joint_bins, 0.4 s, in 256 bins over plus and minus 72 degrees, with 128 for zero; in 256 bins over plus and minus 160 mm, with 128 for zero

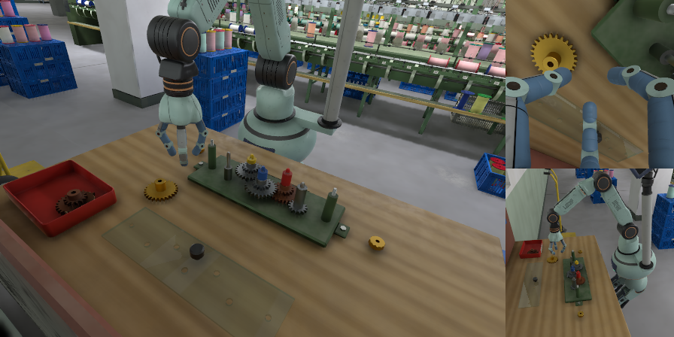R joints -4 16 102 -1 53 -101, 455 31 109, -1 0 -100, -26 97 0, 45, tips 0 -31 146, 26 15 147, -26 15 146. Torso joints 227. Base. Camera 841 449 446, -72 -42 -55, -54 84 8

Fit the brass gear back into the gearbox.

136 141 117 130 126 97 81 128 128 128 128 128 128 128 128 128 128 128 128 128
